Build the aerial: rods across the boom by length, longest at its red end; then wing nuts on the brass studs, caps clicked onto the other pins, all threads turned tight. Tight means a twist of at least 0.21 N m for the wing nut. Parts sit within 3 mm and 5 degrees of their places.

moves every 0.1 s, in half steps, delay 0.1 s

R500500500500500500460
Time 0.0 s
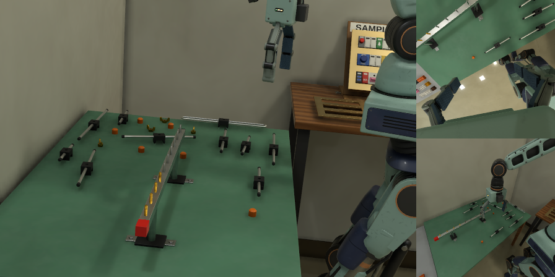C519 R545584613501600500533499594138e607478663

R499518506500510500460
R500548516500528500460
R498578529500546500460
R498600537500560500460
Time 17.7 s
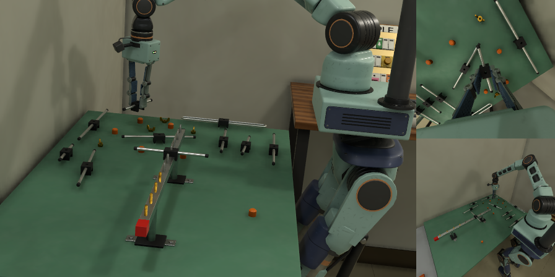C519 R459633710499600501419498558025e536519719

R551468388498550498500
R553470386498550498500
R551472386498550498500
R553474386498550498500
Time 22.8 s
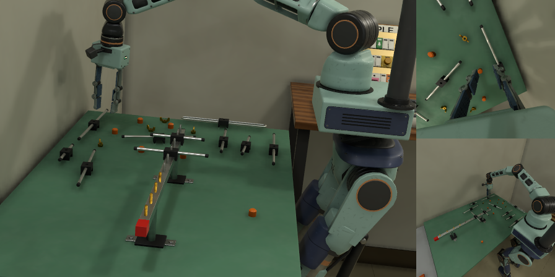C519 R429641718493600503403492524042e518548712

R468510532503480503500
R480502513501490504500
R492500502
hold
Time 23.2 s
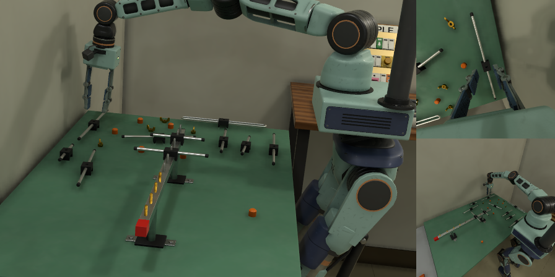C519 R424643724490600503401490511042e516555710

R500500498502500500500
R498500500
hold
hold
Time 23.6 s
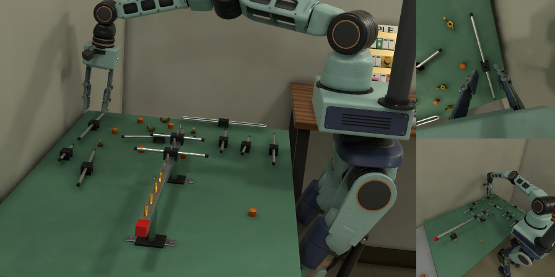C519 R424643724490599503401490511042e516555710

R498530500
R495560503500502500500
R495564503
R495546503
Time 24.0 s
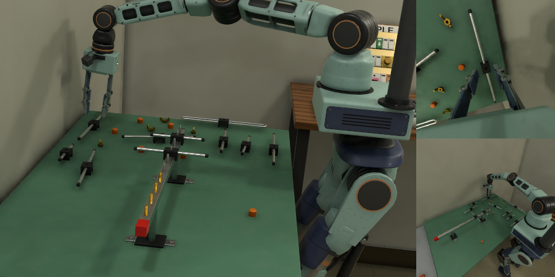C519 R423651725491600503401491512042e514563707

R498522500500500502500
R498508500
hold
hold
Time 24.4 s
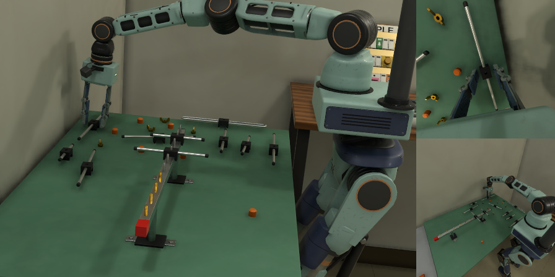C519 R423656725490599503401490512042e514565707

R500500500500500500460
R500500500500500500460
R500500500500500500460
hold
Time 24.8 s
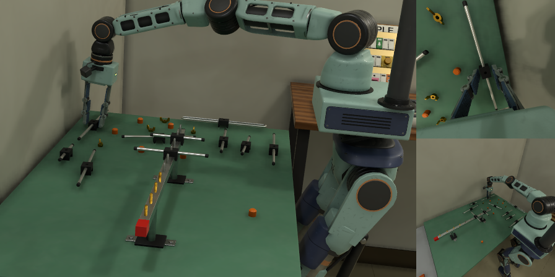C519 R423656725490599503401490512026e514565707

hold
hold
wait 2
R500480500
R502460500
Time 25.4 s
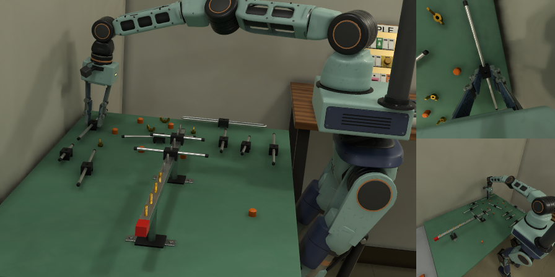C519 R423656725490599503401490512026e514564707

R502458500
R500470500
R500486500
hold
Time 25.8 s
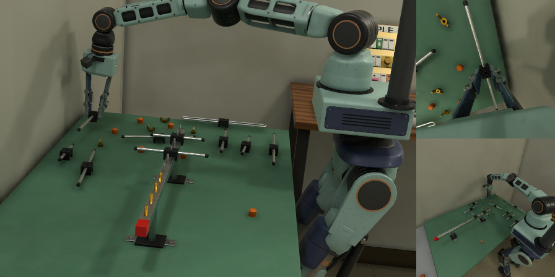C519 R422648725490599504401490512026e514559708

hold
hold
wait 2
B499504500
B499511500
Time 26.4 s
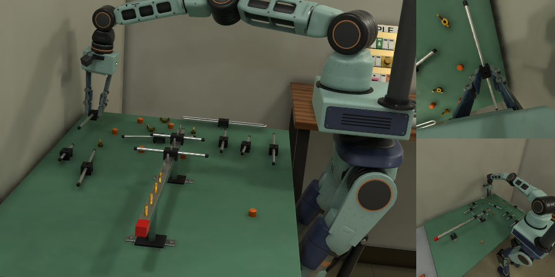C519 R423648725490599503401490512026e515559708

B500518500
B500524500
B500529500
B500532500
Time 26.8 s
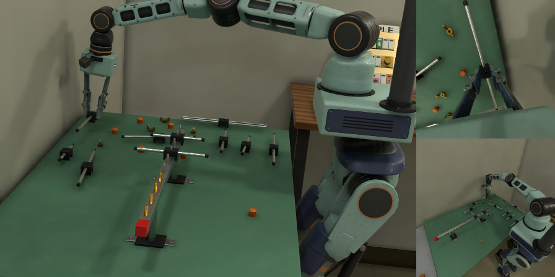C519 R422648716490599503401490512026e514559698

B500532500
B500532500
B500529500
B500525500
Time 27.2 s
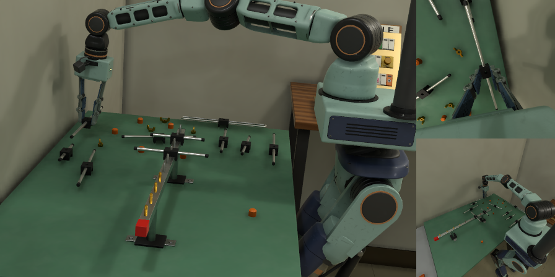C519 R421648702490599503401490512026e513559684

B500520500
B500513500
hold
hold
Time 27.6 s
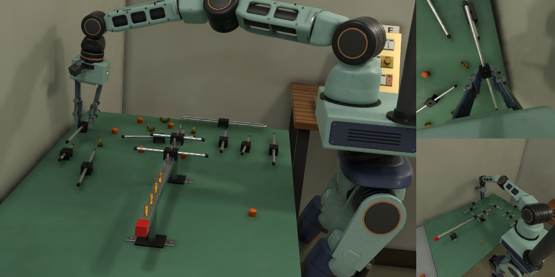C519 R420648694490599504401490512026e512559678

hold
hold
hold
hold
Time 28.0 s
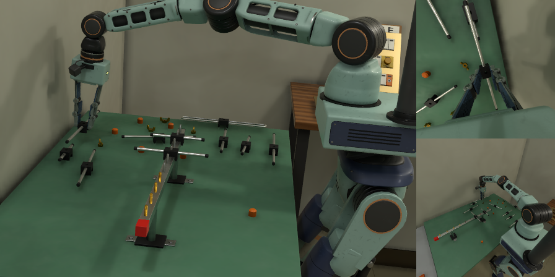C519 R421648695490599503401490512026e512559678

R510490471500508500500
R524478440500516500500
R536466414500524500500
R541462397498528498500
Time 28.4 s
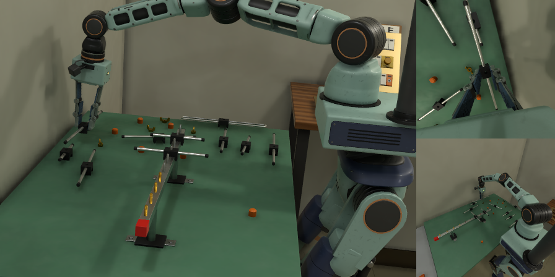C519 R424645686490599505403489520026e515545680

R545462386498530498500
R544464384498530498500
R545468386498530498500e509438459
R544468384497532497500e507450456
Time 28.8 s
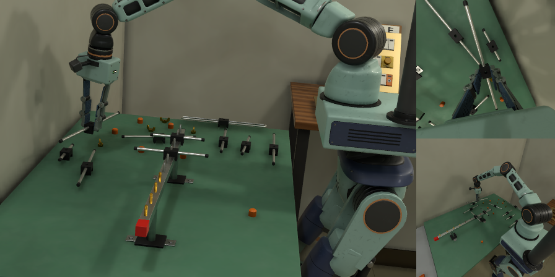C519 R433636662491599506409489541026e518528672

R544468382497532497500
R542470384498532498500
R542474384498532500500
R544476382498532498500
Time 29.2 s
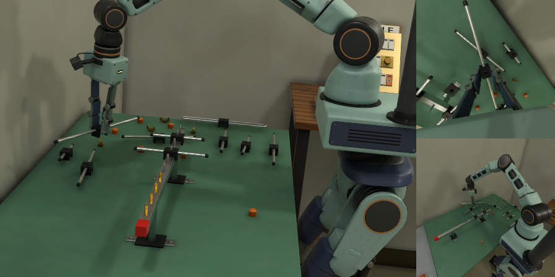C519 R442630636493599507422490562026e520517659

R544478382500530498500
R544480384500530498500
R544480384498532500500e505484439
R542482382498532500500
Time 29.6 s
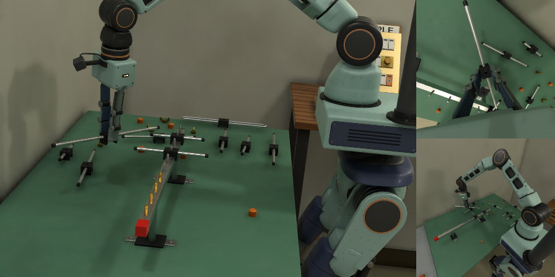C519 R452625611495600508438490578026e521512644

R543486380498532500500
R544486382498532500500
R544488382498532500500
R543490380498532498500
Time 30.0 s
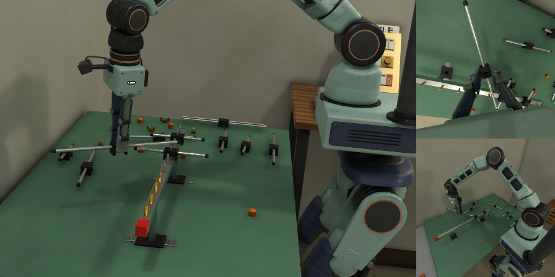C519 R462622585497600508459491591026e523511629

R543494380498532498500
R545494380498532500500e506518427
R545498380498532500500e506524427
R543500380498530500500e510530424
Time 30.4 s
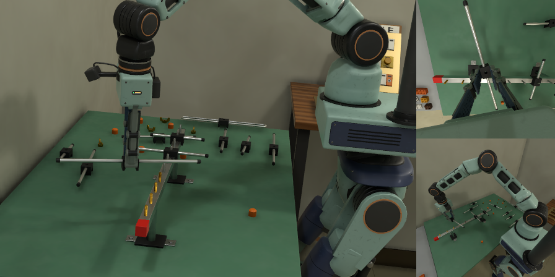C519 R471620559499600508482492598026e524515612

R541500389498528500500e512532426
R538500402498526502500e514530431
R527502427498520502500e512524450
R517504455498512500500
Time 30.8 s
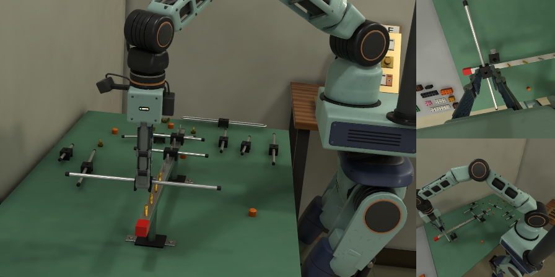C519 R480620536500600509503491600026e527522598

R508500480
R503500495500502500500
hold
R498500500
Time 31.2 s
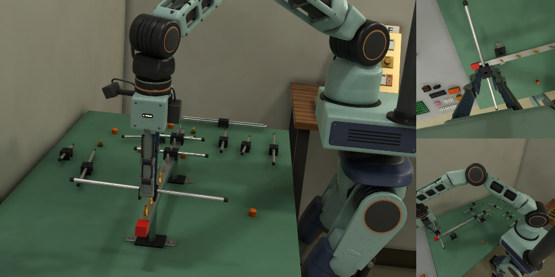C519 R482621532500600508507492599026e527523596

hold
R500502500
R498520502
R495538505
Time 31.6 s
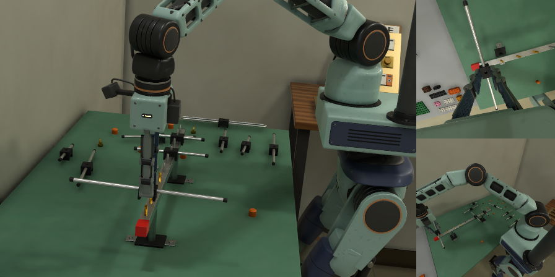C519 R481621532500600508507492599026e527523596

R495540503
R498534500
R500532500
R500532500
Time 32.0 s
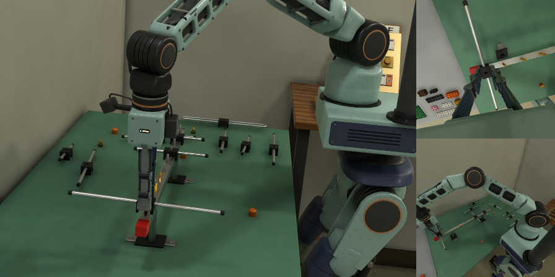C519 R481630532501600508507492599025e526527595

R500522500
hold
hold
R500502500500502500512
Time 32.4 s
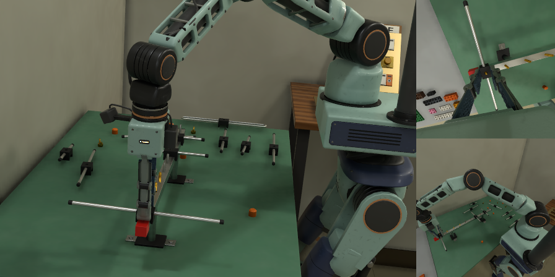C519 R481633532501600508507492599025e525528594

hold
hold
hold
hold
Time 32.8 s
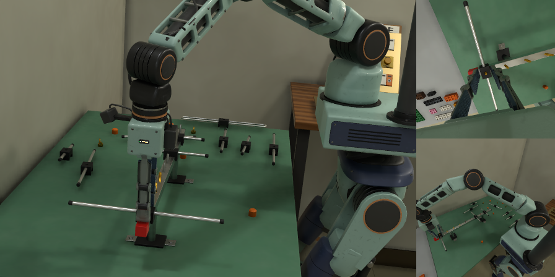C519 R481633532501600508508492599037e525528594

hold
hold
R500502500
hold
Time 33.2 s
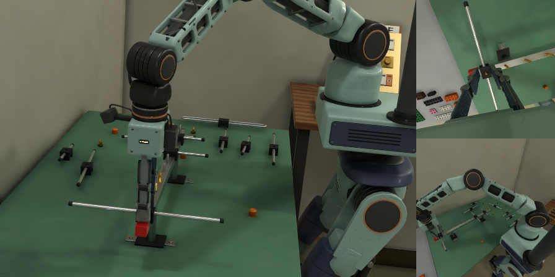C519 R481633532501600508508492599037e525528594

hold
R500476502500500500504
R503452512
R507444541
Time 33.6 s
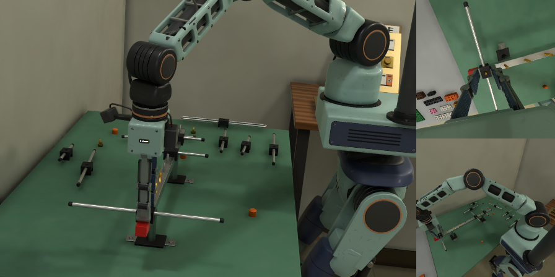C519 R481630533501600508508492599040e526524596

R514452575
R518466600e512424581
R521478616
R521490622500500498500
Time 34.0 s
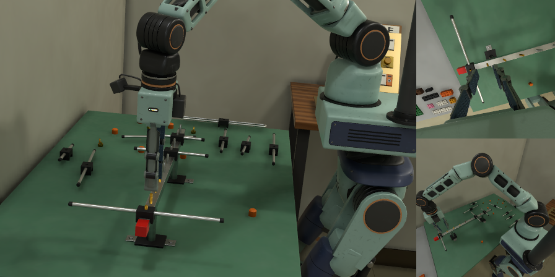C519 R484621550500600507508493599042e530508612

R523496622
R523502622500500498500
R523506622
R523508624
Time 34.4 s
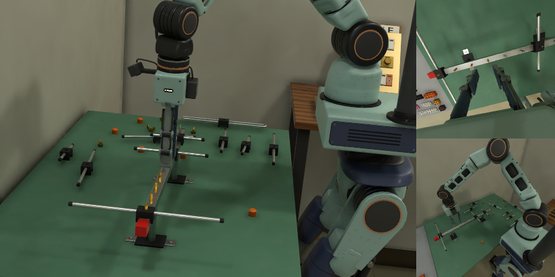C519 R489620576500600506507494600042e537496628

R523508622e531468565
R523510622500500500500
R523512622
R522512620
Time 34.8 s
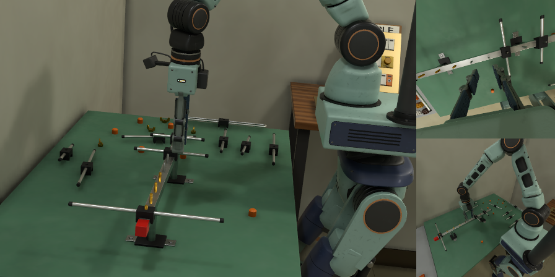C519 R494622603500600505507495600042e544490641

R522512620500500498500
R522514620
R521514622
R522514620
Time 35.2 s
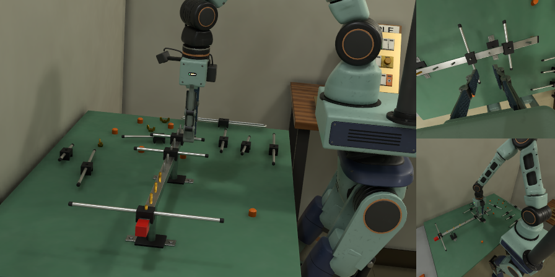C519 R499625630500600504507496600042e550487651

R522516618500500500500e520498553
R522516620e519502557
R523518622
R522516620500500500500
